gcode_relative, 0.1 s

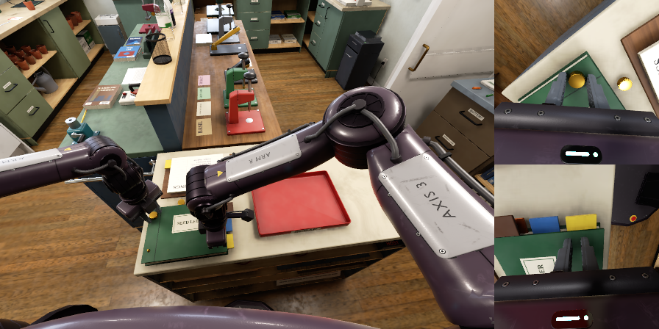R 346 107 46, 0 0 -100, -98 -21 0, 13. L 401 337 50, 0 0 -100, 87 -49 0, 31. Base. Head 4 50. Camera 132 9 665, 63 5 -77, 7 -100 0

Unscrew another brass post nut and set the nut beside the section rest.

T2 G91 G1 X0.0 Y0.0 Z0.0 A-0.1 B0.0 C-12.6 S30.5
